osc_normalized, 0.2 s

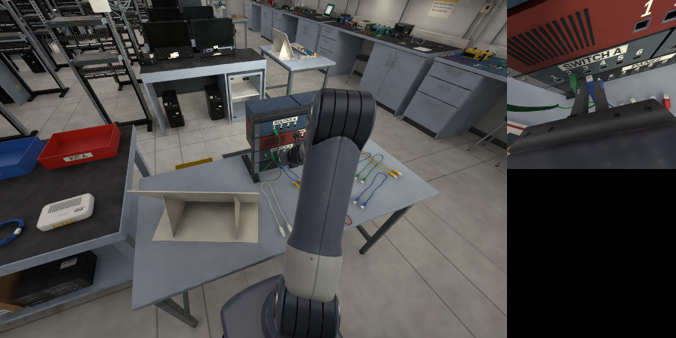R 589 -224 162, 71 -1 -71, 0 -100 1, 13. Base. Head -20 45. Camera 17 125 753, 66 -24 -71, -34 -94 0

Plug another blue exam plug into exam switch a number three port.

[0.029, 0.001, 0.001, 0.000, 0.000, 0.000, 1.00, 0.000, 0.000, 0.000, 0.000, 0.000]
